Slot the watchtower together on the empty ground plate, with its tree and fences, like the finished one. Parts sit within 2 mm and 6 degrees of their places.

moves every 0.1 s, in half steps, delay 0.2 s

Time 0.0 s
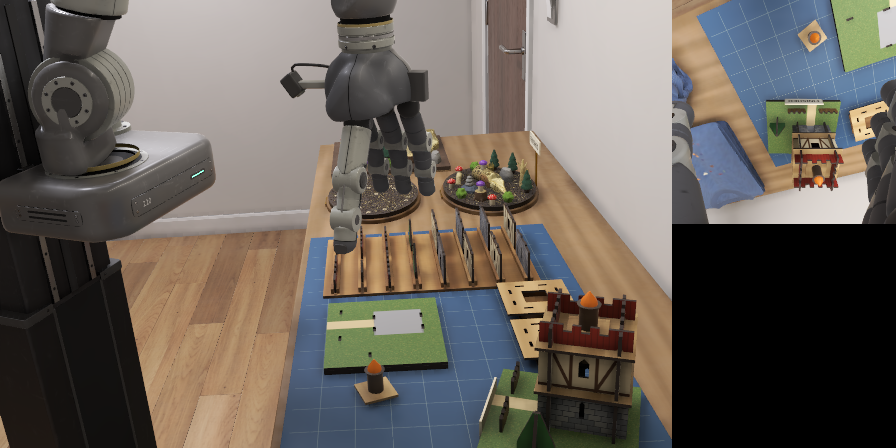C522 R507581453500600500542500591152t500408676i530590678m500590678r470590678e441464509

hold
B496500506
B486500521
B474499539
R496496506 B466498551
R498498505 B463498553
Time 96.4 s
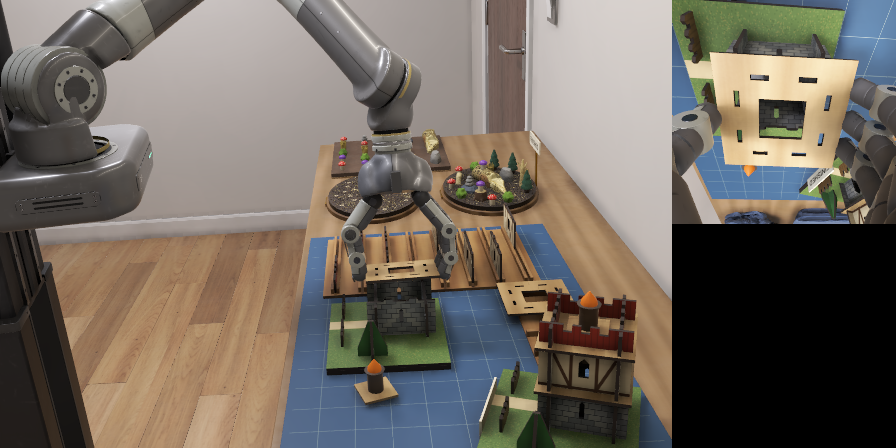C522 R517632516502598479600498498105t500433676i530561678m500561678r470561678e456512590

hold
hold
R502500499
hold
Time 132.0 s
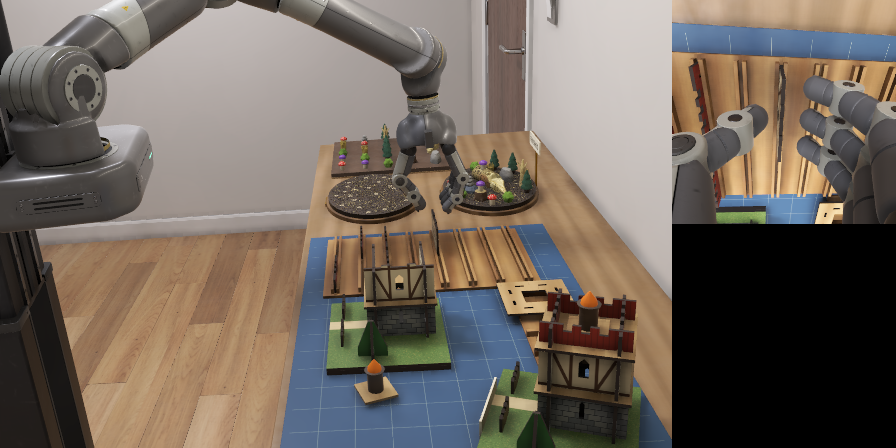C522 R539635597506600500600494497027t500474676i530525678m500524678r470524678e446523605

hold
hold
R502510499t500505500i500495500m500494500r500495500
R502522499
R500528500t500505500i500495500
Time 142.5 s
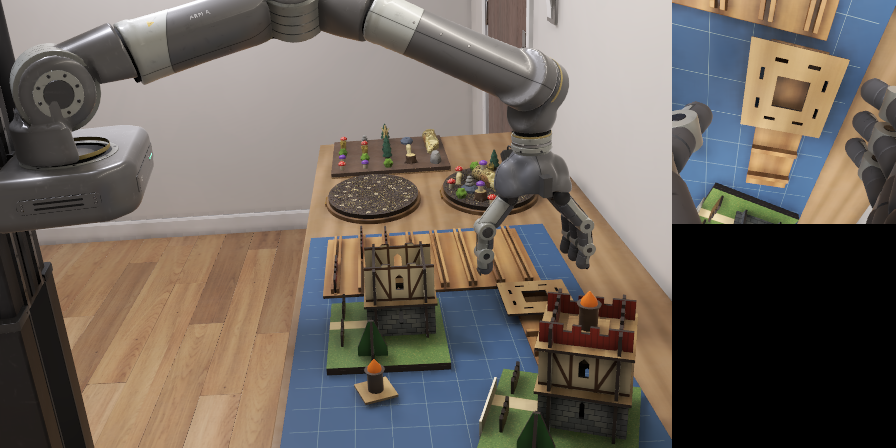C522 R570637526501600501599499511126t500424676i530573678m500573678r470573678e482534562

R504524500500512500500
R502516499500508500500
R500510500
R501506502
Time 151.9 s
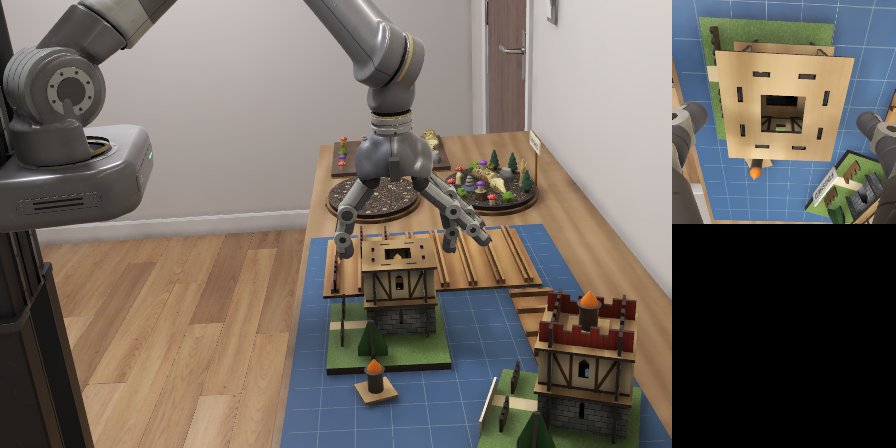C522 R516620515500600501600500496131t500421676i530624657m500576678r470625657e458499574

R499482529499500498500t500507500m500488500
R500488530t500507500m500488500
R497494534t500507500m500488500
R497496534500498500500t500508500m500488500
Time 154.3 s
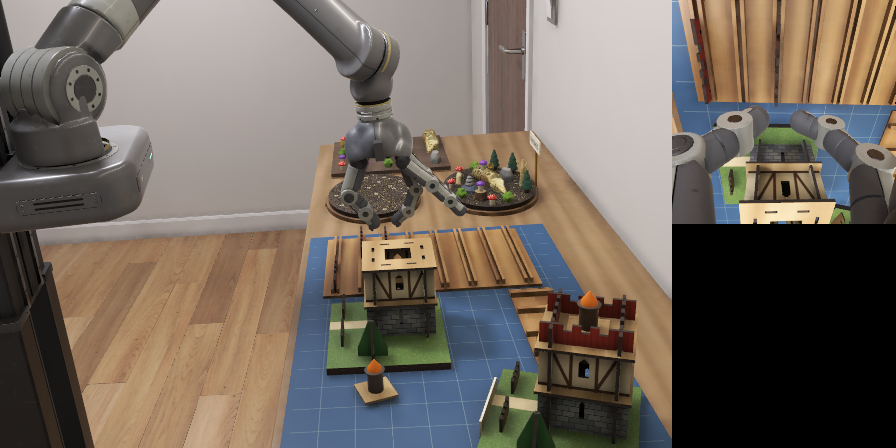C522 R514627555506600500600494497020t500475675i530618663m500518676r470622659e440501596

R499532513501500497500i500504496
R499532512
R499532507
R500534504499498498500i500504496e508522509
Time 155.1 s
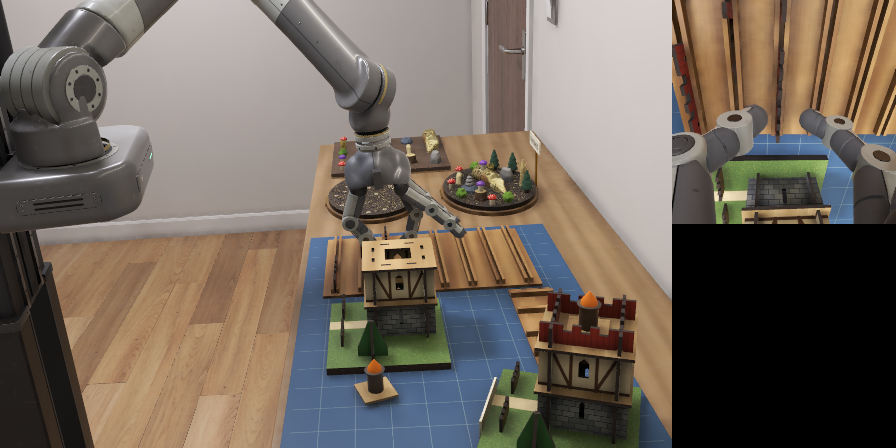C522 R514640560508600500600492498027t500473676i530621660m500524678r470625657e442510600

R502506499i500503497
hold
R500500500
Ri500503497
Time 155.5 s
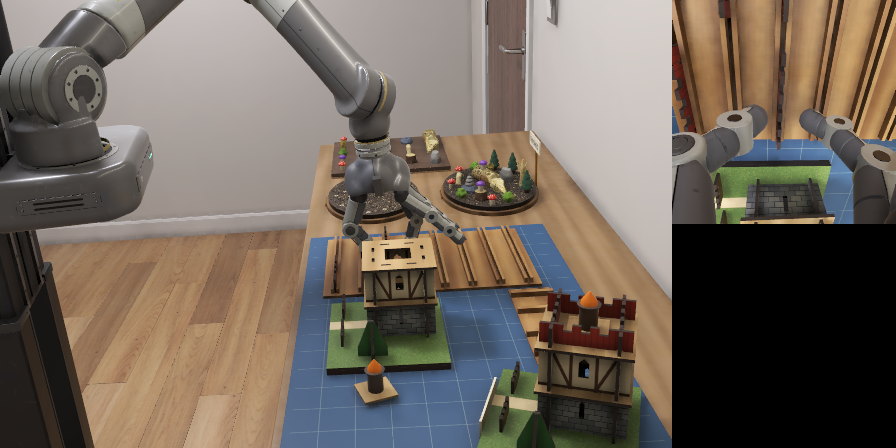C522 R514643560508600500600492498027t500473676i530620661m500524678r470625657e443511601

hold
Ri500503497
R500502500t500504500i500506495m500496500
R498510501t500505500m500495500
R498520501t500505500m500495500
R500524500t500505500m500495500
R500522500t500505500m500495500
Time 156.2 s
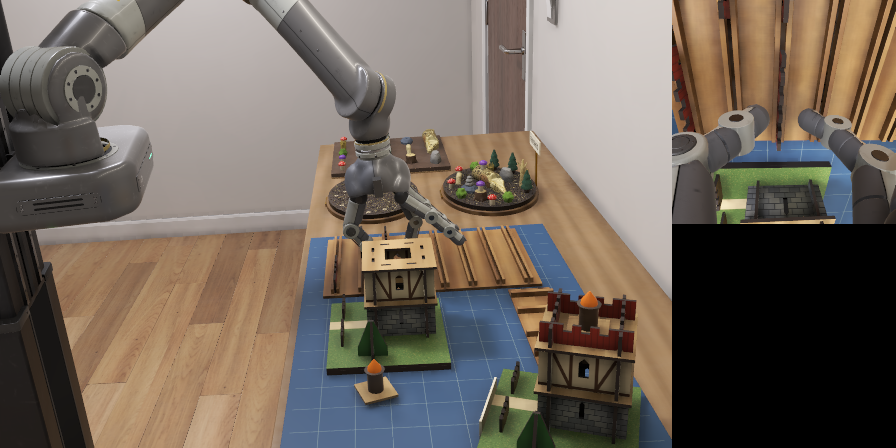C522 R514644560508600500600492498023t500476676i530622660m500522678r470625657e444512601

R500514500t500505500m500495500
R500508500t500505500m500495500
Rt500505500m500495500
Rt500505500m500495500
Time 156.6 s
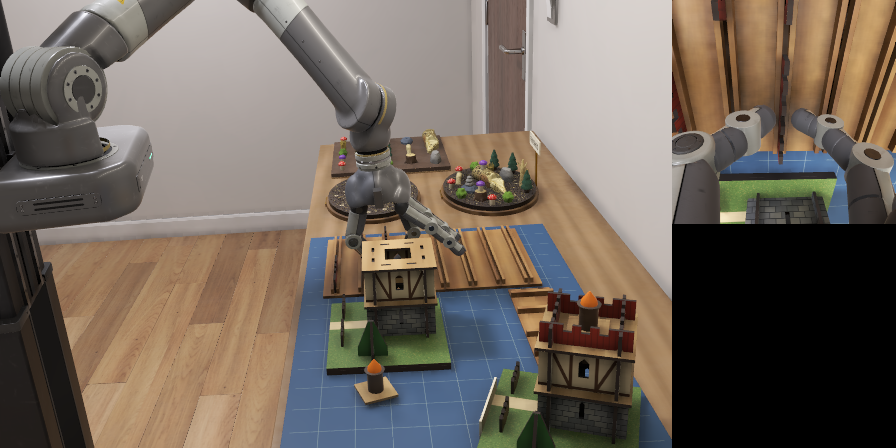C522 R513648560508600500600492498013t500480676i530624658m500517678r470625657e446514601

Rt500505500m500494500
Rt500505500m500495500
Rt500501500m500499499
Rt500507497i500499501m500487494r500497503
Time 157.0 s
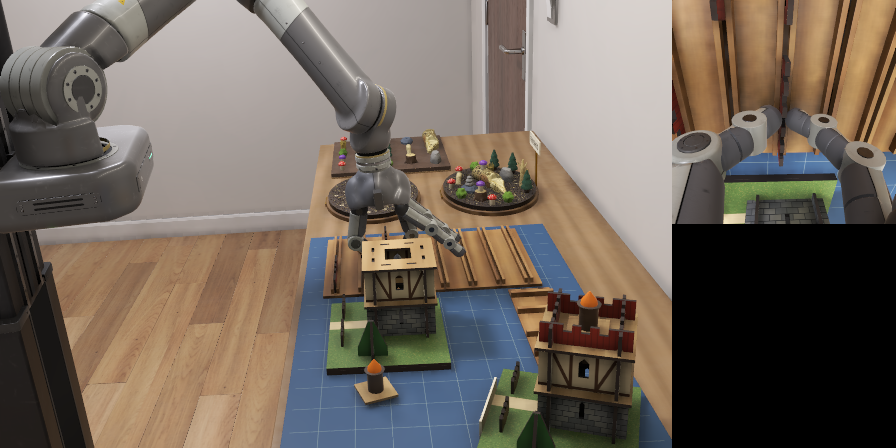C522 R513649560508600500600492498001t500486676i530624658m500511678r470625657e446515601

Rt500515493i500495504m500476487r500494505
R500498500t500521489i500491507m500468481r500493506
R499482498499500498500i500492507m500470482r500492506
R499462498500500496500t500521489i500492506m500470482r500492506e477476503
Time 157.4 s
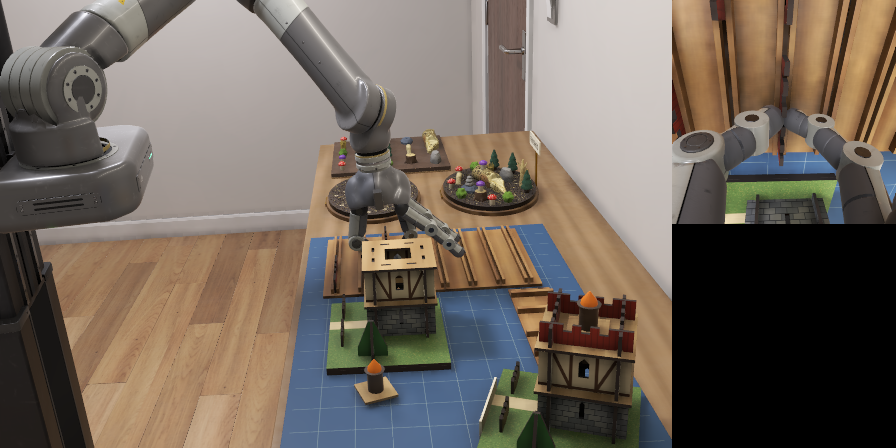C522 R514649560508600500600492498000t500488676i530623659m500508678r470623659e446515601

R499436498501500493500t500520490i500492506m500470483r500492506
R499418494500500489500i500492505r500492505
R502408479498500486500i500492505r500492505
R505406463500502485500i500493504r500492505e457436477
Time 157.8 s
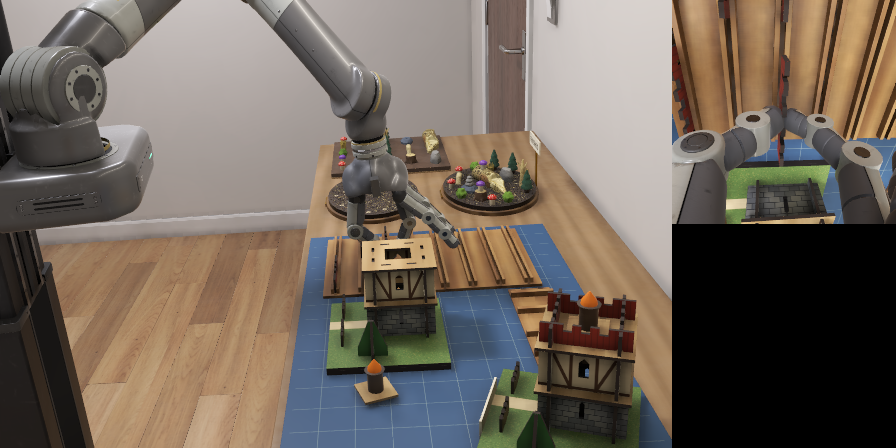C522 R514640560512599500599488498000t500489675i530613667m500508677r470613666e441509601

R511414445500502485500i500492504r500492505
R517426429498500486500r500492505
R519444415498500486500i500494503r500492504
R520460406500500485500i500494503r500494503e518464446
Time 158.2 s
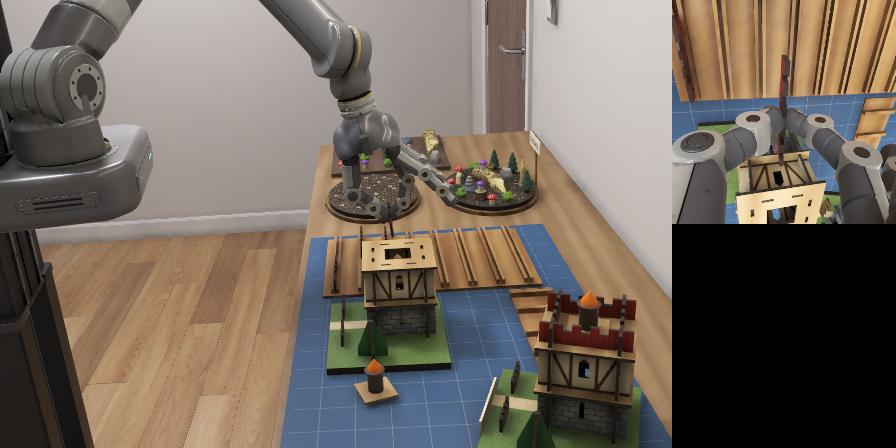C522 R515622554522598500598478497000t500489675i530605672m500508677r470605671e432494595

R521476399499500483500
R520492402497502484500
R519506413498502486500
R514516428499500487500e546506460
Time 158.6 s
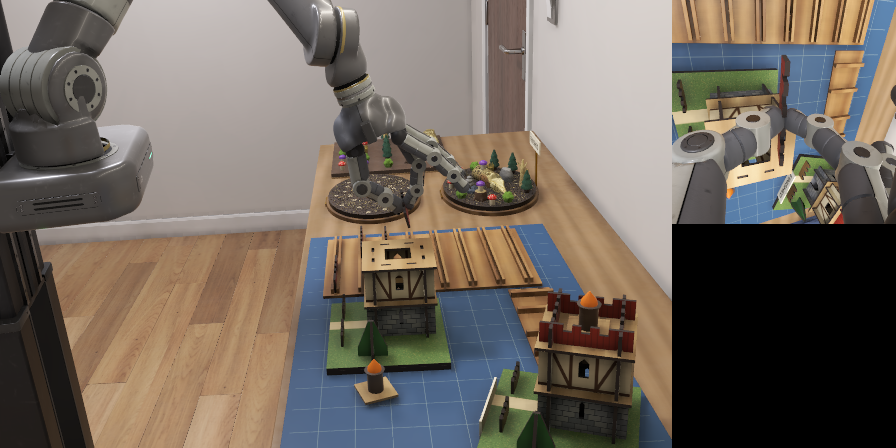C522 R520610531535594499594465497000t500489675i530596676m500508677r470596676e436485582

R510522452499500492500e539514479
R505524476499502494500
R503518492
R499510498
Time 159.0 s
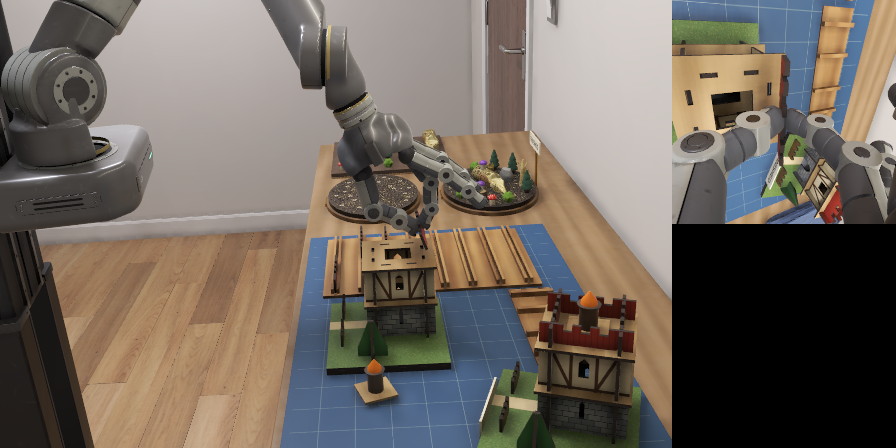C522 R524613516543590498590457497000t500489675i530595676m500508677r470596676e445486573

R500504500
hold
hold
hold
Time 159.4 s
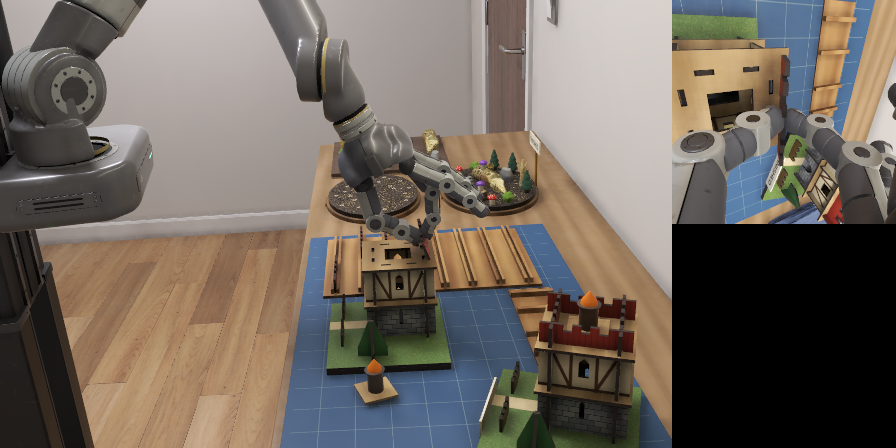C522 R524616514545590498589455496000t500489675i530595676m500508677r470596676e448487573

hold
R494504501
R489508500
R489508500
R494506501501500502500
R498504501501500506500
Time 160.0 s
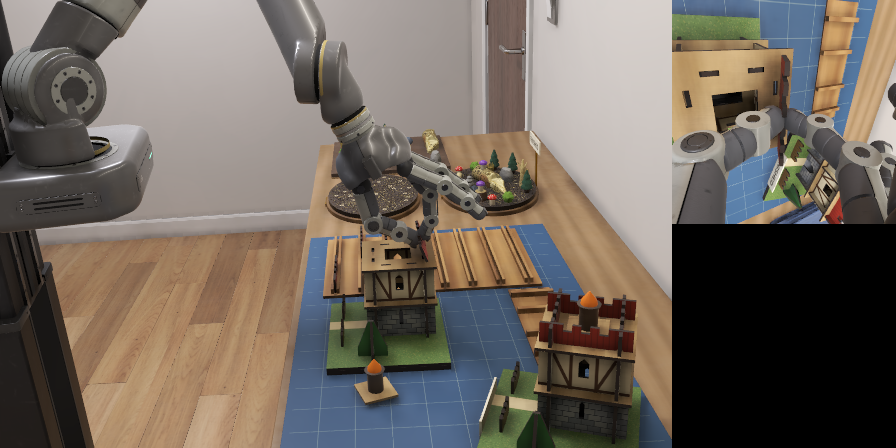C522 R523617515544590498589455496000t500489675i530595676m500508677r470596676e448487573

R504502500501500513500
R509500500501500522500e516520511
R511500500502500530500e525534517
R513502501502500534500
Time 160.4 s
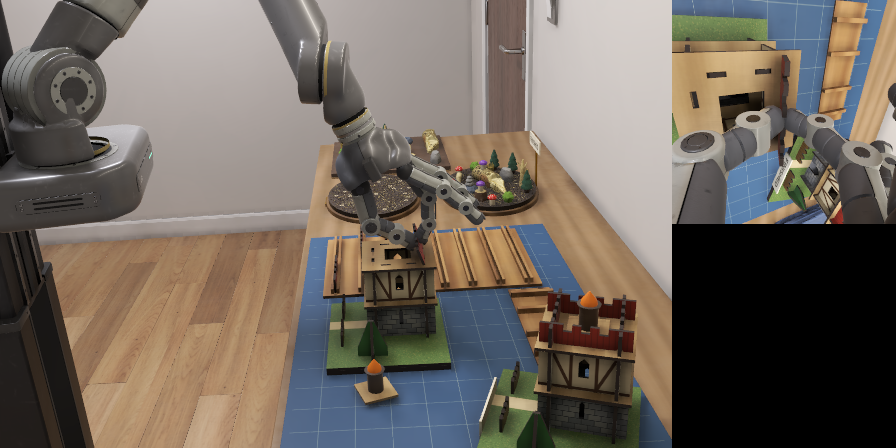C522 R522618515540592498591460496000t500489675i530595676m500508677r470596676e449488573

R514504498500500535500
R510506498501500526500
R505508498500500515500
R501506497501500508500
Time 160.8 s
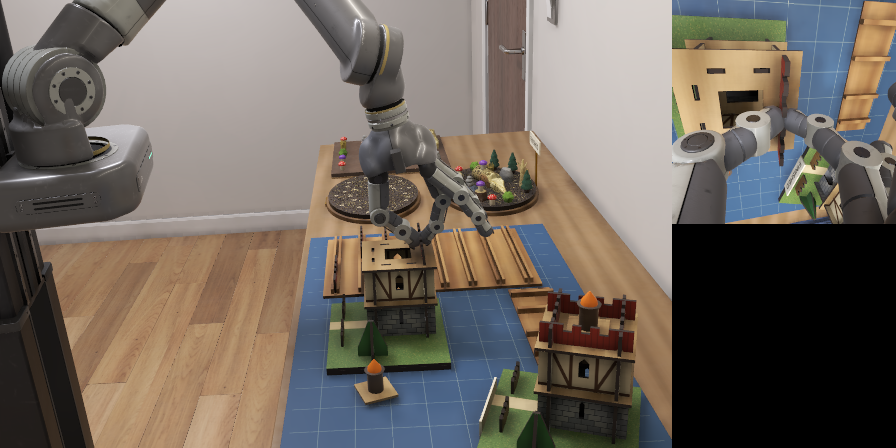C522 R524618515517599499598483496000t500489675i530595676m500508677r470596676e455496576

hold
R500506500500500500500
hold
Rt500517491m500474486r500499500
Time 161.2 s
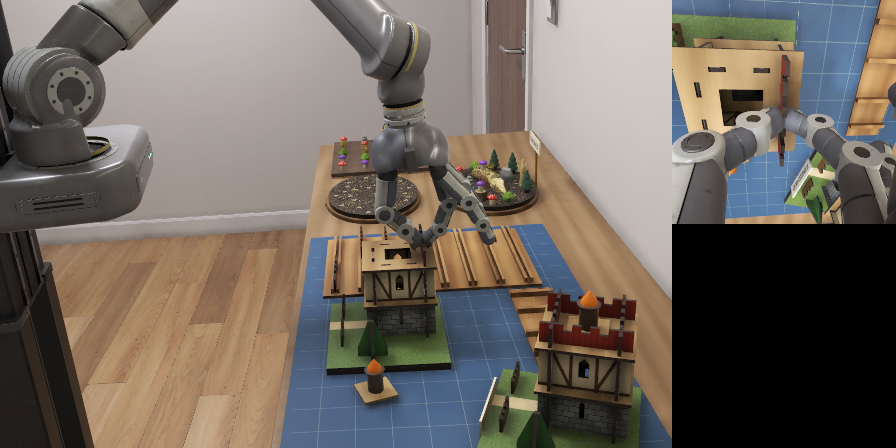C522 R525618514509600499599491496000t500489675i530595676m500508677r470596676e458499575

R500504500t500507497m500489495
R502500499t500499500m500501500r500501500
Rt500498500m500502500r500501500
R502500499t500497500m500502500
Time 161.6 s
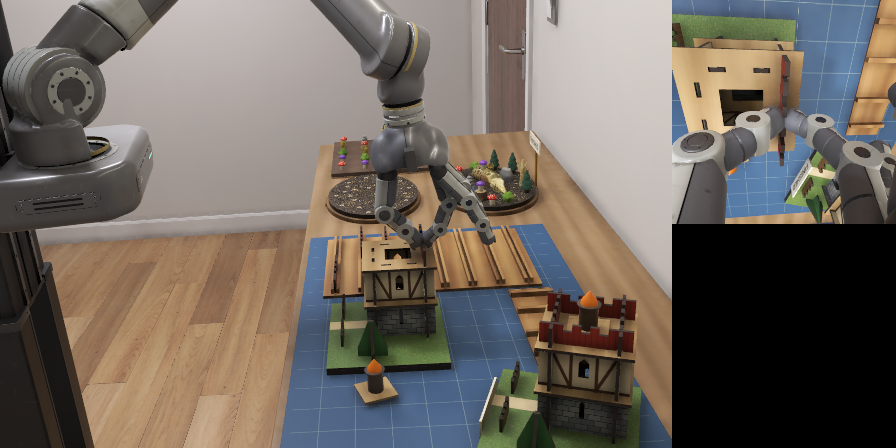C522 R525618515510600499599490496000t500489675i530595676m500508677r470595676e458499575

R500486500t500496500m500503500
R499470503t500489500i500512494m500511500r500512494
R492464527t500486500i500518490m500514500r500517490
R482468558501500502500t500490500i500523486m500511500r500521487e456482535
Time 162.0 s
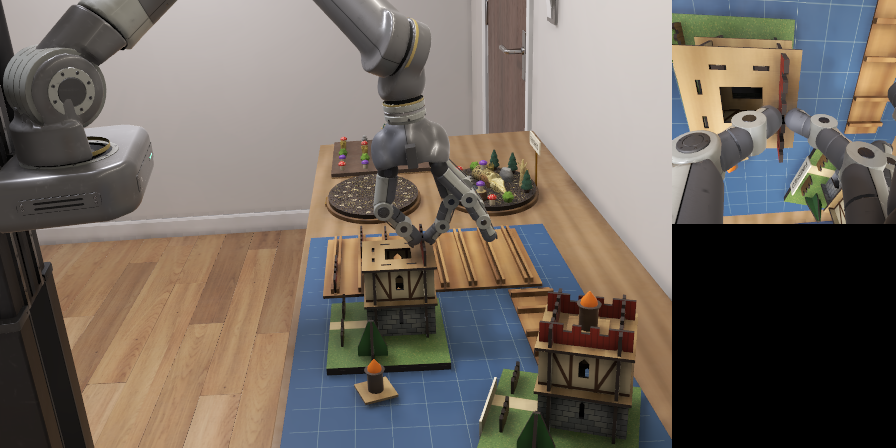C522 R525616514510600499599490496003t500485675i530595676m500512678r470596676e458499575

R476484585i500518487r500517487e449490549
R472504595i500512491r500512490e447496554
R473516597i500507494e449502553
R473522597e451508552
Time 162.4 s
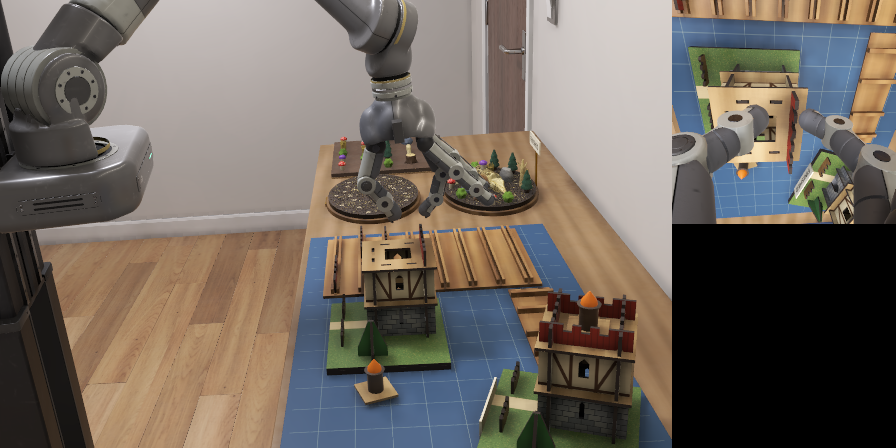C522 R522611526509600500599491496026t500474675i530617663m500524678r470618663e449495582

R473526597500498500500t500499500i500502498r500505496e453512551
R473530597e456516548
R472534595e457520545
R473536593r500504496e459524542
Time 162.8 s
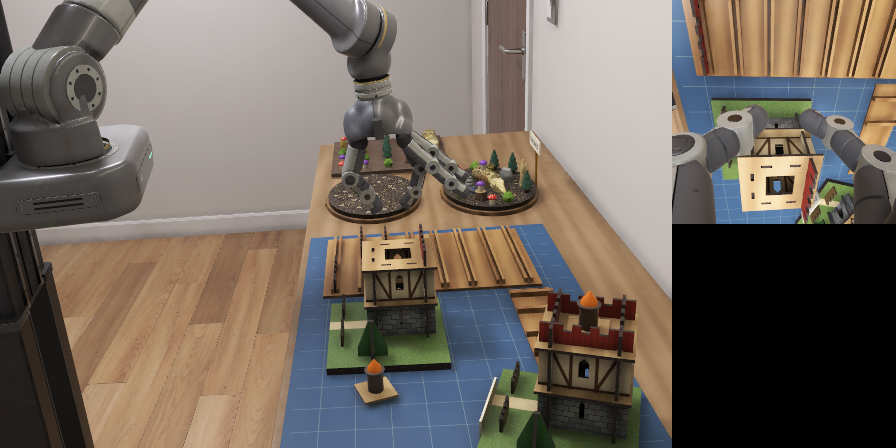C522 R515616550509600499599491496027t500474675i530624658m500524678r470619662e437496593

R474538590e461528541
R474542590501498502500e464528538
R473548588r500505496e466534537
R476552585r500505496e469538538
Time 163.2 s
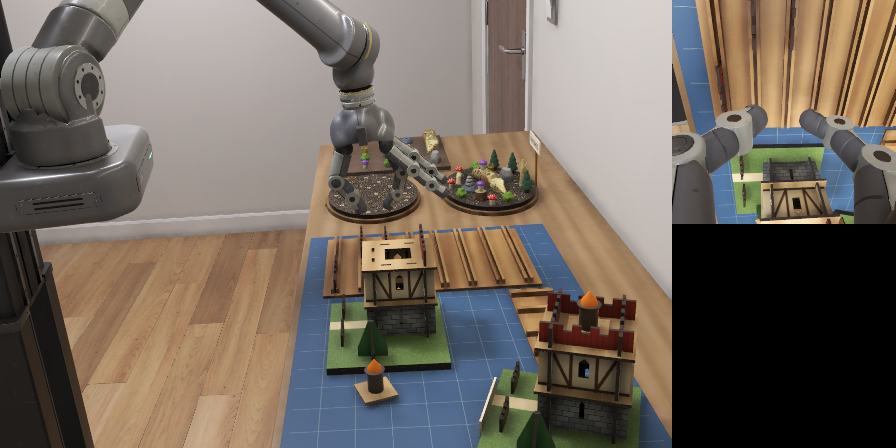C522 R508624571509600499600491497027t500473675i530624657m500524678r470621660e427501604

R479552572e477536532
R484550557r500501499e484534524
R489542535e494528516
R495532518e502520510
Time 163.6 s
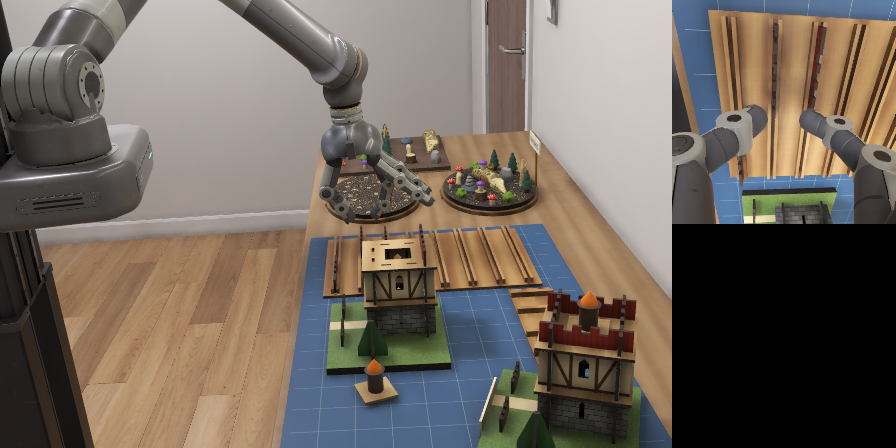C522 R503636588508600499600492497027t500473675i530624657m500524678r470624657e420510612

R499520507e504512505
R500512500e505508502
R499506498e504504500
Re502500499
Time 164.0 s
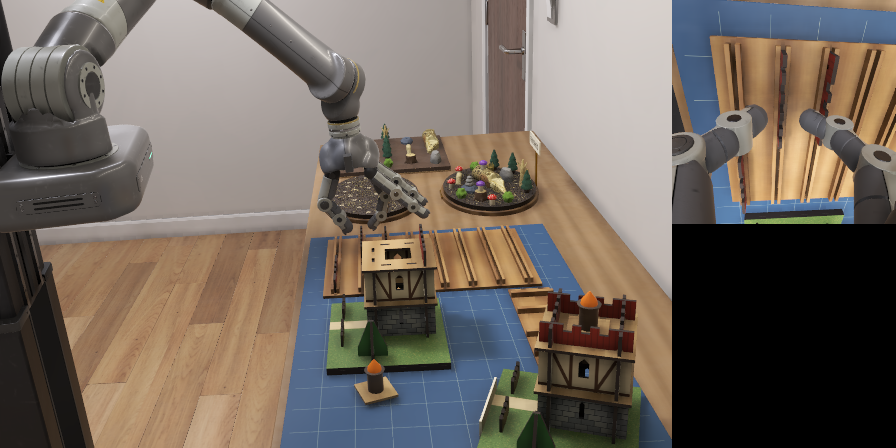C522 R502642592508600499600492497027t500473675i530624657m500524678r470623658e420515615

hold
hold
R502508499t500502500m500498500
R502520499t500504500m500496500
R502524499
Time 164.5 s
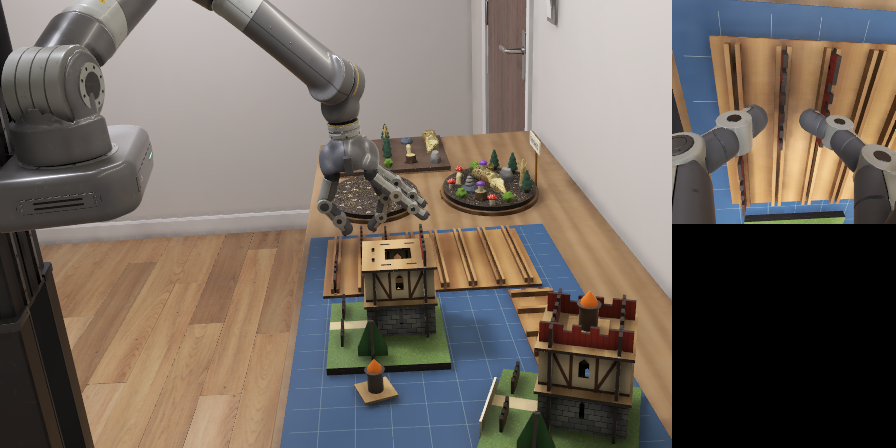C522 R502643592508600499600492497027t500473675i530624657m500524678r470623658e420515615

R500522500t500504500m500496500
R500514500t500504500m500496500
R500508500t500504500m500496500
Rt500504500m500496500
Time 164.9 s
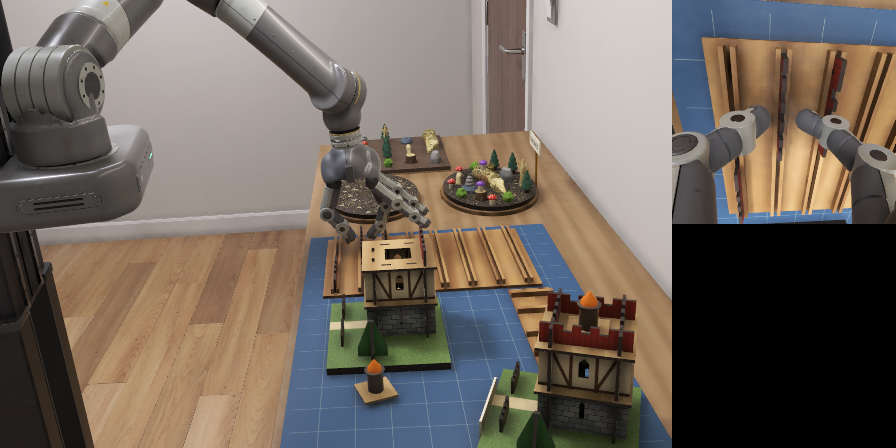C522 R502648592508600499600492497020t500477675i530624657m500520678r470623658e422518615

Rt500504500m500496500
Rt500504500m500496500
Rt500504500m500496500
Rt500504500m500496500
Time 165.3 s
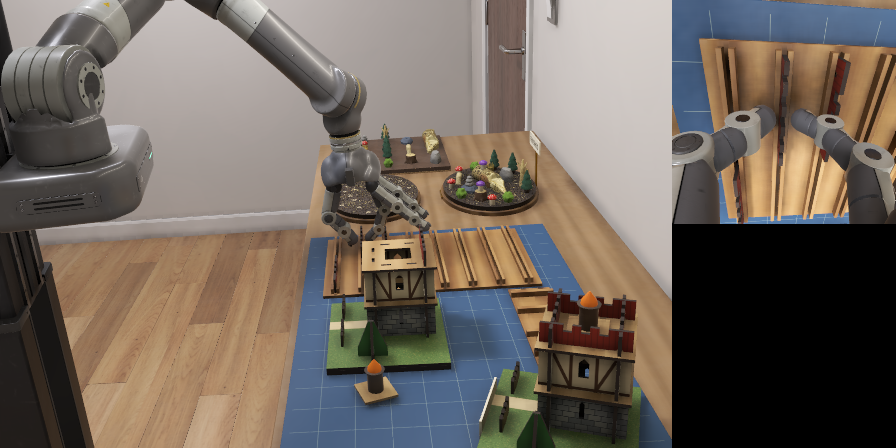C522 R502649592508600499600492497011t500481675i530624657m500516678r470623658e422519616

Rt500504500m500496500
Rt500504500m500496500
R500498500t500504500m500496500
R500482500t500499500m500499500
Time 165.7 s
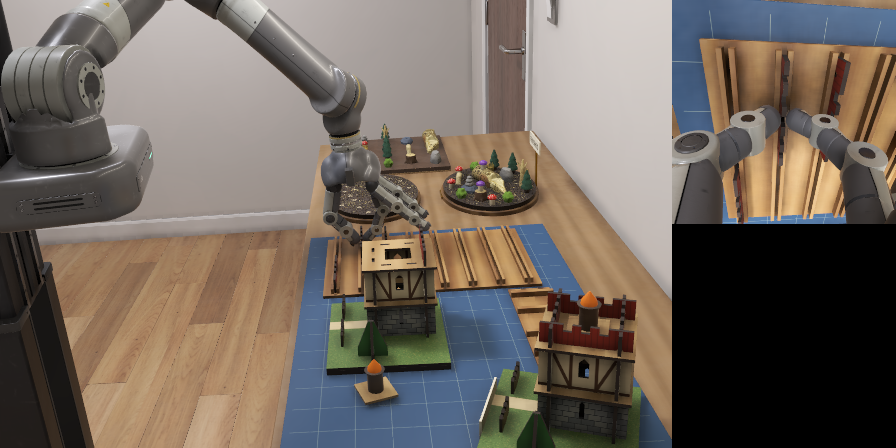C522 R502649592508600499600492497003t500485675i530624657m500511678r470623658e422519616

R498464496501500497500t500506497i500497502m500488494r500499500e485478496
R499444483500500496500t500514493i500493506m500477487r500496503e476464491
R499430468500500491500t500520490i500493506m500469482r500493506e473450483
R502428445500500489500i500492506m500472484r500493505e478444475
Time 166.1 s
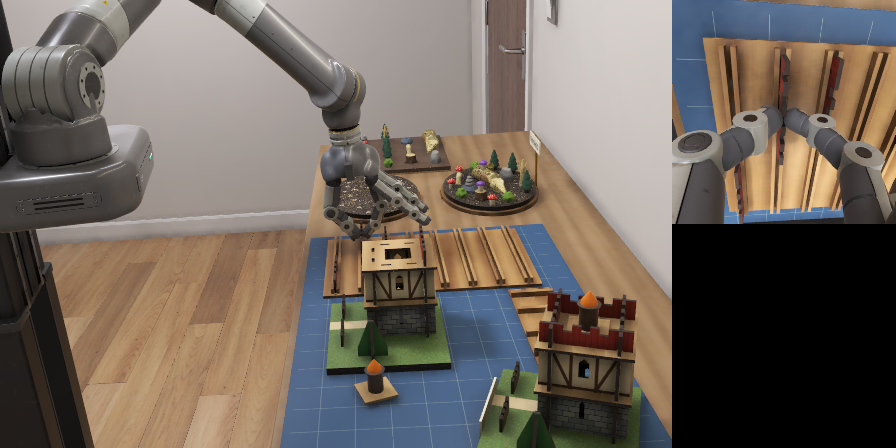C522 R502645592509600500600491497000t500487676i530624658m500509678r470623659e421516615

R501436428500500489500i500492506r500494504e489444470
R502444416500500489500i500492506r500495504e498446466
R502450410498500490500i500492505r500492505
R501458408497502488500i500492505r500492505
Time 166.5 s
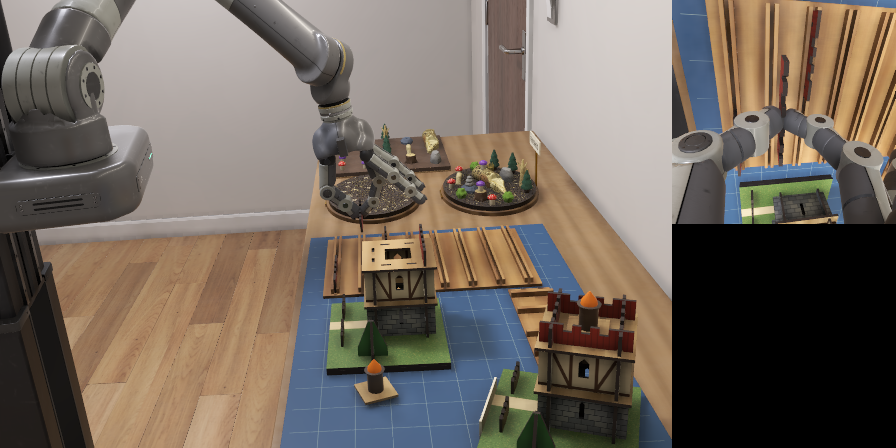C522 R503629581517599500599483497000t500488675i530615665m500507676r470612667e416504610

R502464405499502487500i500492505r500495503
R501470403500500489500i500492505r500496502e522460455
R503472403500500489500i500492504r500496502
R503476403497502488500
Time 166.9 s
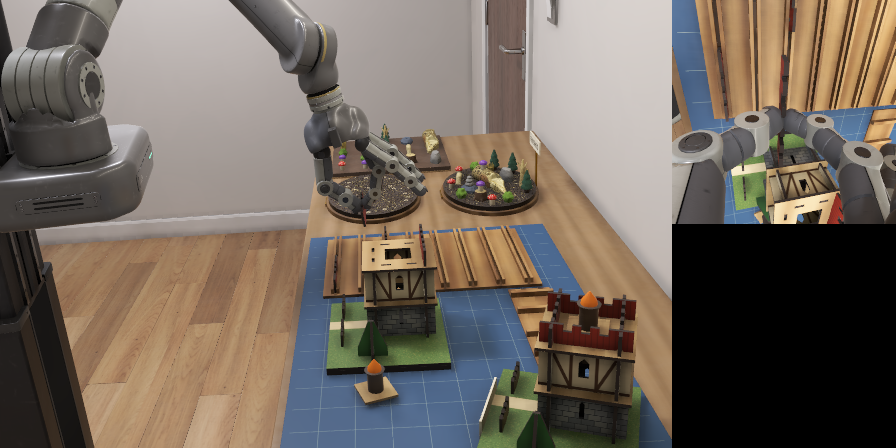C522 R503620560526597500596474497000t500488675i530605671m500507676r470604672e418492600

R502480401497502488500r500496502
R501484399499500487500i500496501e539474446
R502488401500500489500e543484448
R501496412498502490500i500498501r500497501e542494457
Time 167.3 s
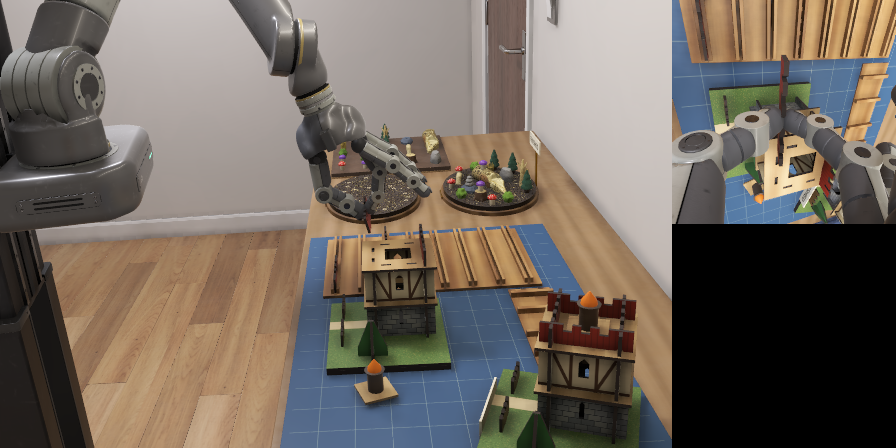C522 R504614538534594499594466497000t500488675i530597675m500507676r470601674e425484588

R501504428498502490500
R501512452
R501516471498500496500m500473485r500498501
R501514488
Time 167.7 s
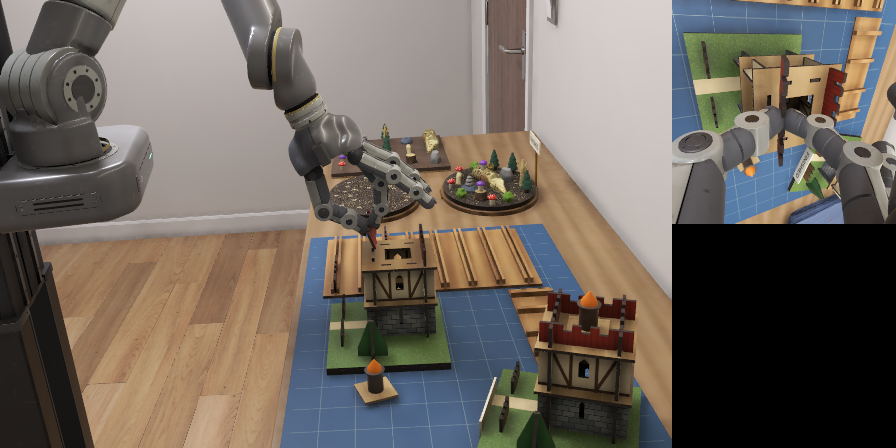C522 R505613520541591498591459496000t500488675i530595676m500507676r470597675e435481578

R500510500
hold
hold
hold
